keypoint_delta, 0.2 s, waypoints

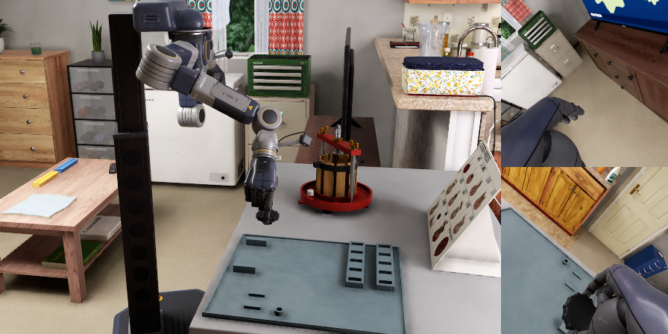R 38 547 1264, 0 100 0, -13 0 -99, 33, tips 15 12 124, 14 74 125, 6 45 62, -10 43 56, -22 42 51. L -140 460 2359, 1 100 -9, -32 -8 -94, 96, tips 15 12 123, 21 -106 124, 4 -106 125, -13 -107 122, -28 -104 102. Base. Camera 715, 0 32 95, 100 1 0

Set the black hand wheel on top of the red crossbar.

R523483546494500486506500515t501527495i504474493m500500500r500500500l500500500 L500500500500500500500500500 B500500500
